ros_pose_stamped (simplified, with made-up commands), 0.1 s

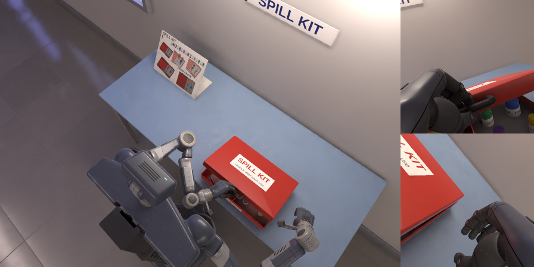R 442 -487 1060, -1 0 -100, 94 34 -1, 31, tips 15 24 124, 21 69 126, 4 70 125, -13 70 122, -27 72 110. L 349 -190 1030, 44 -49 -75, -86 2 -52, 0, tips 14 -38 124, 22 -53 125, 5 -45 123, -12 -48 122, -23 -52 110. Base. Camera 12 -348 2393, 31 34 -89, 68 -73 -4
right_pose: {position: {x: 0.4419, y: -0.4869, z: 1.0602}, orientation: {x: -0.575, y: -0.818, z: 0.002, w: 0.002}}
right_gripper: {position: 0.0306}
right_thumb: {thumb_x: 0.0152, thumb_y: 0.0240, thumb_z: 0.1240}
right_index: {index_x: 0.0209, index_y: 0.0694, index_z: 0.1256}
right_middle: {middle_x: 0.0038, middle_y: 0.0698, middle_z: 0.1254}
right_ring: {ring_x: -0.0126, ring_y: 0.0698, ring_z: 0.1216}
right_little: {little_x: -0.0272, little_y: 0.0720, little_z: 0.1096}
left_pose: {position: {x: 0.3492, y: -0.1896, z: 1.0300}, orientation: {x: -0.606, y: 0.713, z: -0.352, w: 0.011}}
left_gripper: {position: 0.0000}
left_thumb: {thumb_x: 0.0141, thumb_y: -0.0376, thumb_z: 0.1244}
left_index: {index_x: 0.0217, index_y: -0.0529, index_z: 0.1248}
left_middle: {middle_x: 0.0047, middle_y: -0.0447, middle_z: 0.1230}
left_ring: {ring_x: -0.0123, ring_y: -0.0476, ring_z: 0.1221}
left_little: {little_x: -0.0229, little_y: -0.0524, little_z: 0.1098}
base: {forward: 0.0000, left: 0.0000, turn_left: 0.000}

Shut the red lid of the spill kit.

right_pose: {position: {x: 0.4415, y: -0.4860, z: 1.0612}, orientation: {x: -0.575, y: -0.818, z: 0.002, w: 0.001}}
right_gripper: {position: 0.0305}
right_index: {index_x: 0.0209, index_y: 0.0701, index_z: 0.1251}
right_middle: {middle_x: 0.0038, middle_y: 0.0702, middle_z: 0.1252}
right_ring: {ring_x: -0.0127, ring_y: 0.0701, ring_z: 0.1218}
right_little: {little_x: -0.0276, little_y: 0.0720, little_z: 0.1093}
left_pose: {position: {x: 0.3308, y: -0.1876, z: 0.9935}, orientation: {x: -0.611, y: 0.709, z: -0.353, w: -0.001}}
left_gripper: {position: 0.0004}
left_thumb: {thumb_x: 0.0201, thumb_y: -0.0665, thumb_z: 0.1111}
left_index: {index_x: 0.0205, index_y: -0.0425, index_z: 0.1207}
left_middle: {middle_x: 0.0044, middle_y: -0.0430, middle_z: 0.1216}
left_ring: {ring_x: -0.0123, ring_y: -0.0474, ring_z: 0.1220}
left_little: {little_x: -0.0339, little_y: -0.0494, little_z: 0.1098}
base: {forward: 0.0001, left: -0.0001, turn_left: 0.000}
